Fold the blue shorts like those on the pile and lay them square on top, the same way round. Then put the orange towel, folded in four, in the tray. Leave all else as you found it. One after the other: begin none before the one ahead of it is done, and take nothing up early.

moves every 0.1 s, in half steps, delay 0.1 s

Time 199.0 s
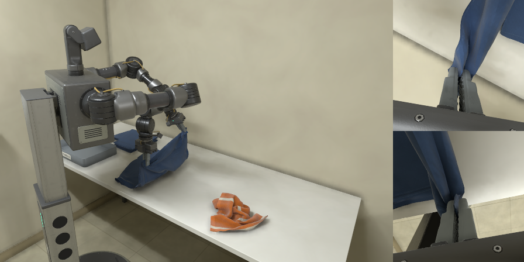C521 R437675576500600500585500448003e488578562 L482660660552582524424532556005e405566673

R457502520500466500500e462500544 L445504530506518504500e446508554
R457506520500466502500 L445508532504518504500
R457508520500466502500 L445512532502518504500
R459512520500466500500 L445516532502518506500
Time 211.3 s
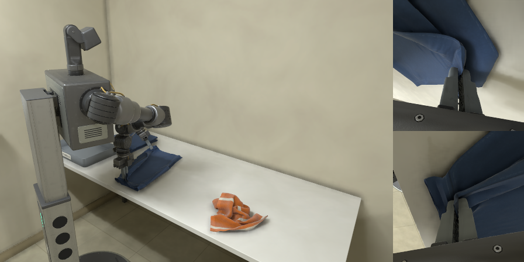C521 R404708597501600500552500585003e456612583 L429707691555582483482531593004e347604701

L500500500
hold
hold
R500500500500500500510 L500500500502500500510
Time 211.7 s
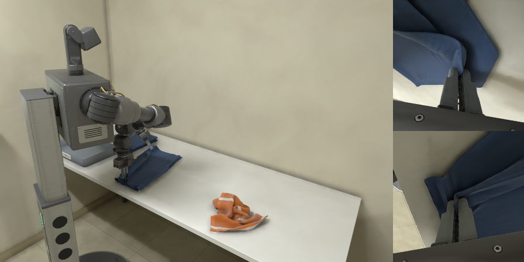C521 R404708597501600500552500585003e457612583 L429707691555582483482531593004e348604701

L500500500502500500509
hold
hold
hold
hold
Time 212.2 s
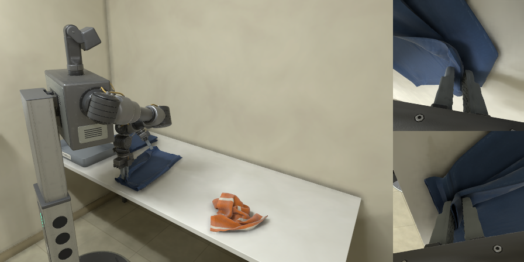C521 R404708597501600500552500585013e456612583 L429707691555582484482530594013e348604701

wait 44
R500498498500500500496 L500498500500500500497
L500498500500500500506
hold
hold
hold
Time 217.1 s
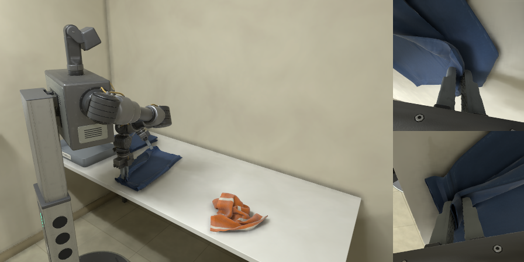C521 R404708597501600500552500585013e457612583 L429707691555582484482531594009e348603701

hold
hold
hold
R500500500500500502518 L500500500500500500521
R498496500 L500496502
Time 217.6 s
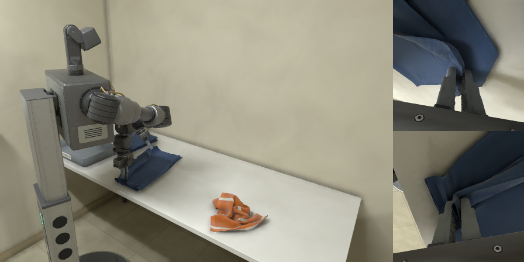C521 R404708597501600500552500585009e457612583 L429707691555582484482530594009e348603701

R496490498500500500524 L498490504500500500531
R494474498 L490478508500500502500
R494460496 L482466509502500506506
R496448496 L478454509504500510500
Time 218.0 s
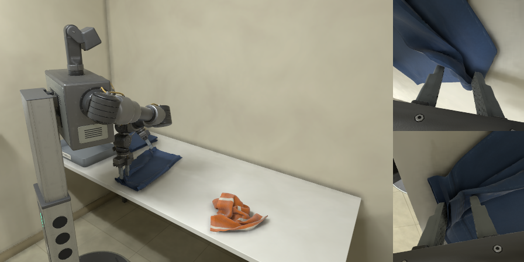C521 R403704596500600500552500585033e457609584 L428704692554583484482530594042e345600702

R498444496 L476448507504500512500
R502440498 L476442505502500510500
R502442498e503444514 L476442503502500510500
R500450500e499444514 L478448501502502508500
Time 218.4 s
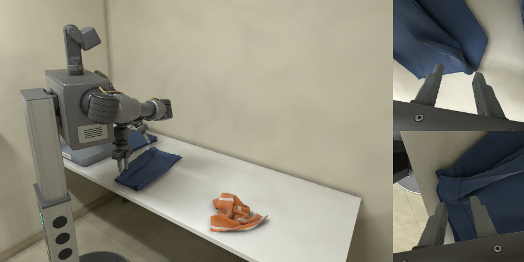C521 R403694596500600500552500585033e458603585 L423694694549586485480527594042e342593704

R500464500e500464508 L484462499502502506503
R500480500 L492482500
L498494500
hold
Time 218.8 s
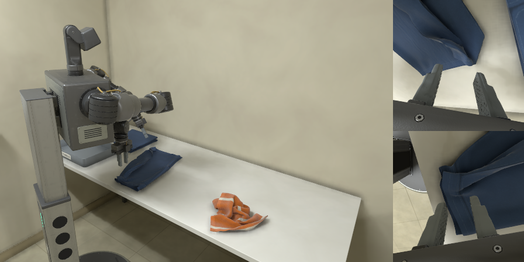C521 R403686596500600500552500585033e458595587 L420686694545588486480525595045e339587705

hold
hold
hold
hold
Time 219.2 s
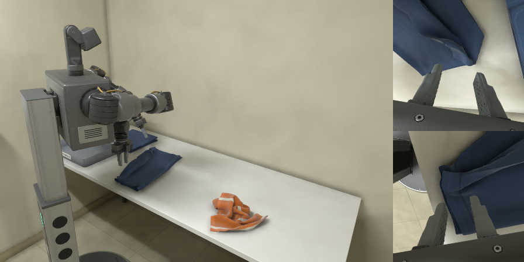C521 R403686596500600500552500585033e458595587 L420686694545588486480525595045e339587705

L502500498
hold
L502500498
hold
hold
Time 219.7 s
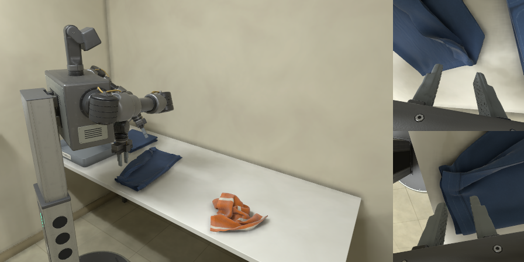C521 R403686596500600500552500585033e458595587 L420686694545588486480525595045e339587705

L500500500500498500500
R504500502500506500500 L498500498498494502500
R508500506500514500504 L498500496498490502503
R512500510500522500500 L496500492496484504500
R515500515500526500507e510488496 L494500488494478508505
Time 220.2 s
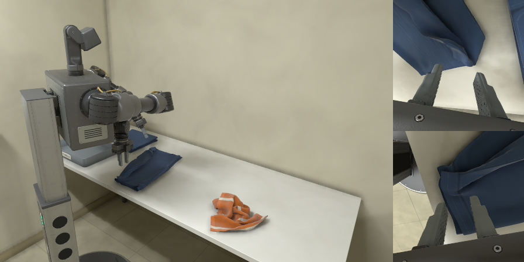C521 R404686596500600500556500583033e459595587 L420686694545589487476526594045e339587705

R521500517500532500500e514486495 L493500486494474510500
R523500519500536500504e514494493 L493500486494472510503
R523502519500538500500e516500491 L493500486492472508500
R523500519500538500503 L495500486492470508503
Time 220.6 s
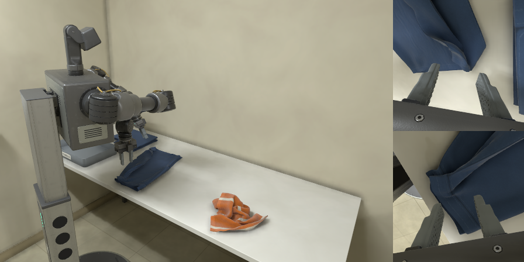C521 R408686600500600500575500566044e462594585 L418686691541591491456528585053e340587705

R523500519502538500500 L493502484492470510500
R521502519502536500504 L493502486492470510503
R521502517500536500500 L493500486492472510500e514492501
R523502517500538500503 L493500484492472510503
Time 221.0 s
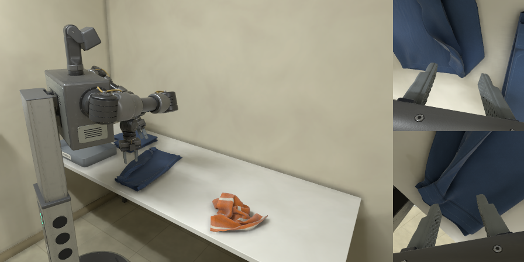C521 R413687604500600500588500547051e464594583 L417687688537593493439530574059e341587705

R523502519500538500500 L493500484494472510500
R523502519500538500503e506492496 L493500484494470510503
R521502517500536500500e504490498 L493500484492470510500
R521502517500536498504 L493500484492470510503
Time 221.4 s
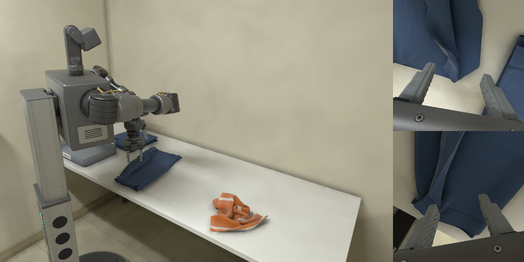C521 R417687607500600500598500521057e466594582 L415687685532595496424528558065e344586704

R521504517500538500500 L493502484492472510500
R521502517502538500503 L495500484492472510503
R523502517502536500500 L495500484492470510500
R521502517500536500503 L495500484494470510500
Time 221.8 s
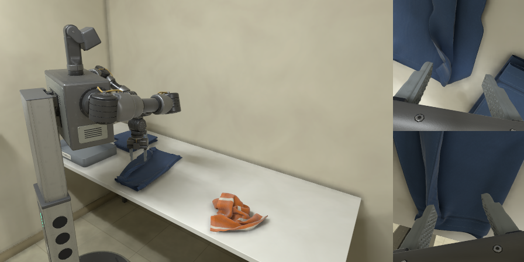C521 R422688611500600500600500491064e469595580 L414687681526597496410525536071e348586704

R521502517500538500500 L493502484494470510500
R519502517500538500504 L493502484492472510505
R521504515500538500500e502494500 L493502482492472508500
R521504515500536500500e500484504 L493500482492470508503
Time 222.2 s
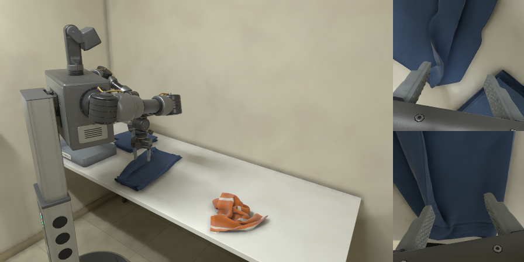C521 R426688614500600500595500468071e469596579 L413687679521598496404521518076e351587704

R519502515500536500500e502490500 L493500482494470508500
R519502517500538502505e506504494 L495500482496472506500
R519504515500536504500e510508490 L495502482498472504500
R521504515500536506500 L495504482498470504504
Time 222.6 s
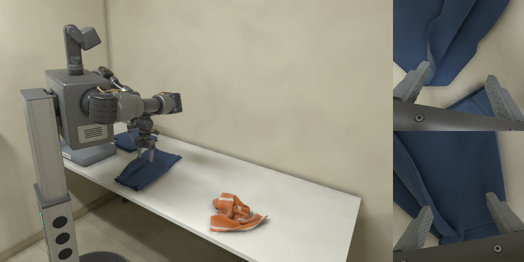C521 R431689618499600500581501441076e471595579 L411688674517599496402516494079e354588703

R521504517498536506500 L497504480496470504500
R521504517498538506505 L497504480496472504500
R521506517498538504500 L495504478498472504500
R523506517500536504500 L495504478498470504504
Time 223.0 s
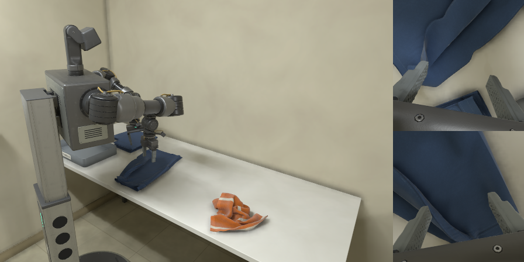C521 R436690621494600499563503422081e472597577 L410688671515599497405513473083e356589702

R523506517500536506500 L495506478498470504500e518502497
R523506517500536506505 L495508478498472504500
R521508517498536506500 L497508476498472504500
R521510515498536504503 L497510476496470504504
